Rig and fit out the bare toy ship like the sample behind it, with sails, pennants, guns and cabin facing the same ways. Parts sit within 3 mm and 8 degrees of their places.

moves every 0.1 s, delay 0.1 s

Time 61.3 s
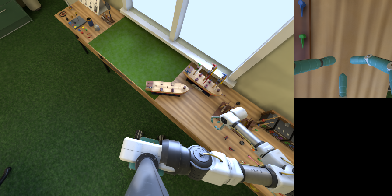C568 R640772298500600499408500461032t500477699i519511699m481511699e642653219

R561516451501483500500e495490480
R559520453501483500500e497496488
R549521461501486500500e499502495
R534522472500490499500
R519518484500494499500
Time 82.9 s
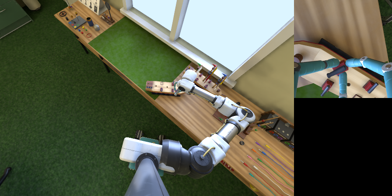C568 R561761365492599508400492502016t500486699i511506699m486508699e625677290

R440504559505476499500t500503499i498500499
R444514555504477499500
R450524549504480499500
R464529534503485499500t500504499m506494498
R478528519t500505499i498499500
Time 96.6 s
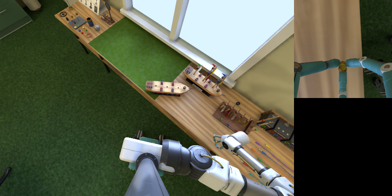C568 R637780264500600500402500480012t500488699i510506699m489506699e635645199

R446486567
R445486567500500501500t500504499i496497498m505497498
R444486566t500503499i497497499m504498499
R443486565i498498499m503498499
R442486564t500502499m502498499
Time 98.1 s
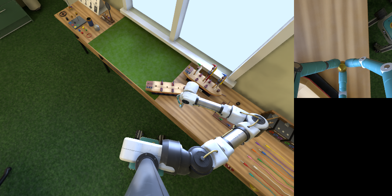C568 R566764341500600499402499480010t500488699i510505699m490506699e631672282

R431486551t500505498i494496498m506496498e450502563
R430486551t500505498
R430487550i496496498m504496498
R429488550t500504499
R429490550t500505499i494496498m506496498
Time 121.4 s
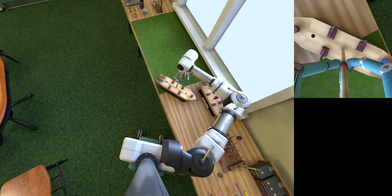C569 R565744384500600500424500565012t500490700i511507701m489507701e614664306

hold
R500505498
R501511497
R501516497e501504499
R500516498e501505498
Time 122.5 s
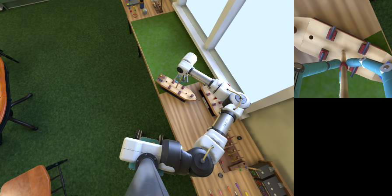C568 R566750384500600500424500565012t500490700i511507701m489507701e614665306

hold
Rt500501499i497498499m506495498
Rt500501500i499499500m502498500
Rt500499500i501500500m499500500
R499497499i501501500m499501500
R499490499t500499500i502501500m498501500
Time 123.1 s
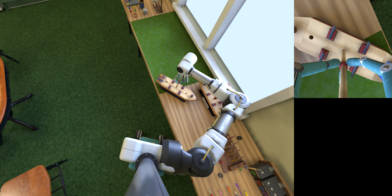C568 R566750384500600500424500565014t500488701i512507701m488507701e614666306

R499479499t500498500i502501500m498501500
R498459499t500495499i504502499m496502499
R498441499t500492499i506503499m494503499
R498426500i504502499m496502499e503467500
R499421499i502501499m498501499
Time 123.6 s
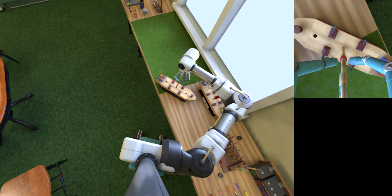C569 R566737384500600500424500565027t500481700i517510700m483510700e615661306

R499427498
R502438494
R511453481499501500500t500501500
R522465465500503500500e527484470
R533476448500505500500
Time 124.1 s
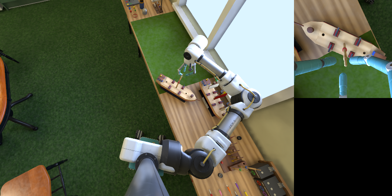C569 R568712381500600500424500565029t500479700i518510700m482511700e617650305

R541484437500506500500
R544490432499506500500
R545495431499506500500
R544498430499506500500
R544500430499506500500e532503424
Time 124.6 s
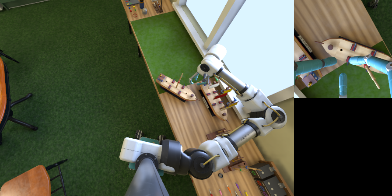C568 R584706357500600501429499571028t500480700i518510700m482511700e632647283

R544501429499507500500e527502420
R544501430499507500500
R544502430499507500500
R544503430499506499500
R544503430499506499500
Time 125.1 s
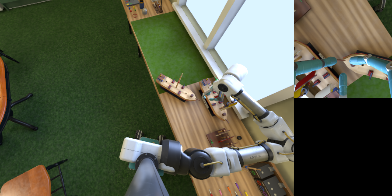C568 R601707332499600501436499577028t500480700i518510700m482511700e643648252

R544504430499506499500
R544504430499506500500
R544504429499506500500
R544504430499506500500e479507415
R544503430499507500500e473508418
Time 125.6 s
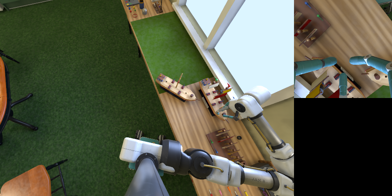C568 R619710305500600500442499582028t500480700i518510700m482511700e642651217

R544503430499507500500e468509425
R545504430499507500500e465508428
R545504430500506499500e462509434
R545505430500506499500
R544506430499506499500
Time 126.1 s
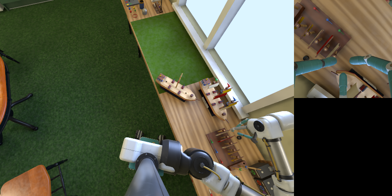C568 R640712275499600501451499587028t500480700i518510700m482511700e630654188

R544506430499506500500
R544507431499506499500
R545508431499506499500e466488466
R544510431499507499500e471491472
R544512432499507499500
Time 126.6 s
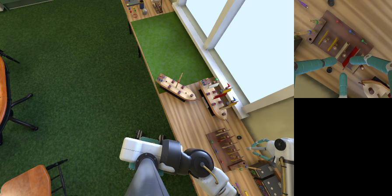C568 R656715250499600500457499590028t500480700i518510700m482511700e615655169

R542517435500506499500
R540520439500505499500
R530522453500504499500
R519521469e497505497
R509514485499502499500e500506501
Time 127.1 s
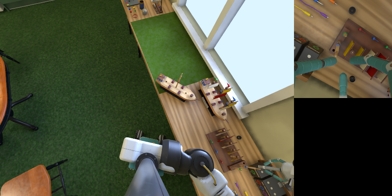C568 R674723224499600501465499594028t500480700i518510700m482511700e606653162

R503507495
hold
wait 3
R499499502
R499499503
R499499504
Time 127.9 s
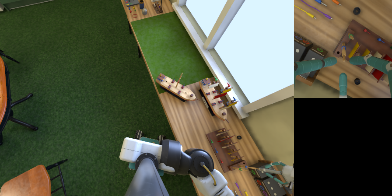C568 R676725221500600500466500594028t500480700i518510700m482511700e605654161

hold
hold
hold
R498507501
R497518500
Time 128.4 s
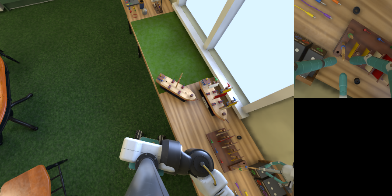C568 R676725222500600500466500594028t500480700i518510700m482511700e605654161

R497535500
R498548500e504514504
R498558500e505518505
R499562501
R499561501500500500500
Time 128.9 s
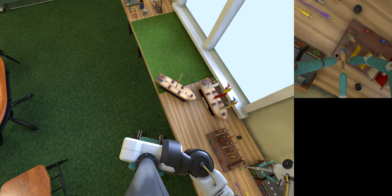C568 R675740222500600500466500594028t500480700i518510700m482511700e605657161

R499557501e510514509
R498546501e507514507
R498534501
R498519500
hold
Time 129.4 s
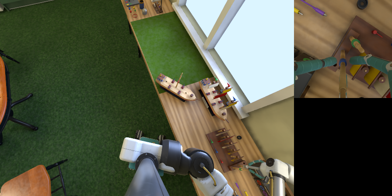C568 R675761222499600500466500594028t500480700i518510700m482511700e607662163

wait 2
R499499501
hold
Rt500504501i496498501m503498501
hold
Rt500504501i496498501m504497501
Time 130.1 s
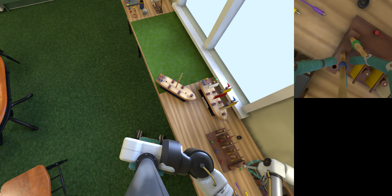C568 R675764222500600500466500594027t500481700i518510700m483510700e608663164

Rt500506500i495497500m505497500
Rt500507499i494496499m506496499
Rt500506499i494496499m506496499
Rt500505498i494496498m507496498
Rt500508497i493496498m507496498
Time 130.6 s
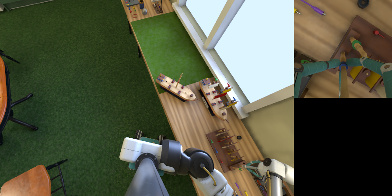C568 R675764222500600500466500594013t500488701i512507701m488507701e608663164

Rt500510497i492495497m508495497
Ri491495497m508495497
Rt500509497
Rt500509497m508494497
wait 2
R499489501
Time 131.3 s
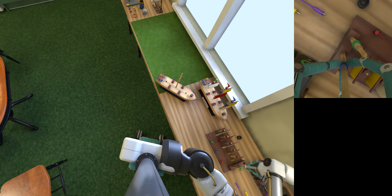C568 R675764222500600500466500594012t500490700i511507701m489507701e608663164

R499478502
R498457504e499491498
R494441508500499500500e499489498
R486434521500497500500e499488498
R478435536500495500500e506489504
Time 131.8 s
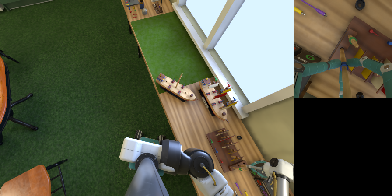C568 R675753222500600500466500594012t500490700i511507701m489507701e606660162

R469446551500494500500e514491511
R463457561500493501500e521493517
R459469568500492501500e527495523
R457477571500491501500e531498528
R456484573500491500500e534499533
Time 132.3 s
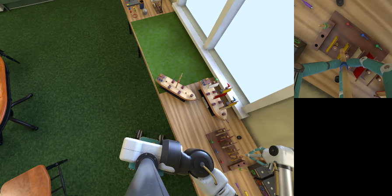C568 R662732244500600500458500591012t500490700i511507701m489507701e610656165

R456488573500491500500e537498539
R456492573500491500500e539498546
R455495573500491501500e540498552
R455497574500491501500e539499555
R454499574501491501500
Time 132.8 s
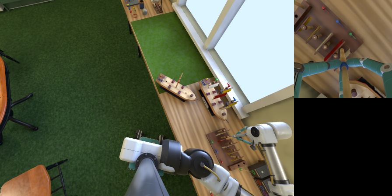C568 R645728273500600499447501585012t500490700i511507701m489507701e625655181

R454500573501491500500
R454500573501491500500
R455500573500491500500
R455501573500491500500
R455501573501491500500
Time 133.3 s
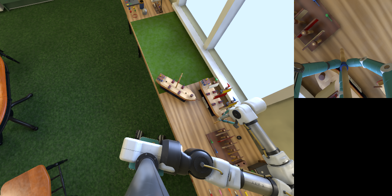C568 R629729299500600499437501578012t500490700i511507701m489507701e639654208

R454502573501491500500
R454502572501491501500
R454503572501491501500
R454504572501491500500e493498583
R454505572501491500500e487497581
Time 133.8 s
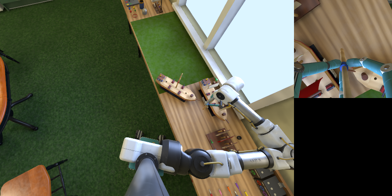C568 R610730331500600499427500569012t500490700i511507701m489507701e644653243

R454506571501491500500e481497580
R455508571501491500500
R456513569501491500500
R459517564501492500500
R468520549501494500500
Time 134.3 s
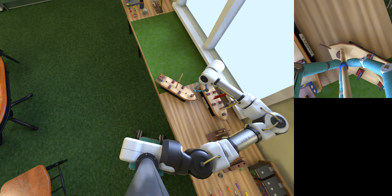C568 R592734359500600499419500559012t500490700i511507701m489507701e636652276

R479520532501496500500
R489514515
hold
hold
hold
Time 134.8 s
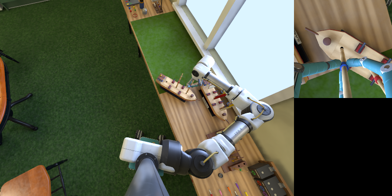C568 R586740370500600499417500555012t500490700i511507701m489507701e629655289

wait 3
R499499497
hold
hold
R498498498
hold
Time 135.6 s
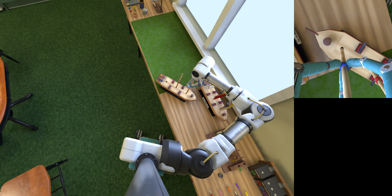C568 R586740369500600500417500555012t500490700i511507701m489507701e629655289

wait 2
R499504500
R499510501
R498515501
R498516501
R499514501
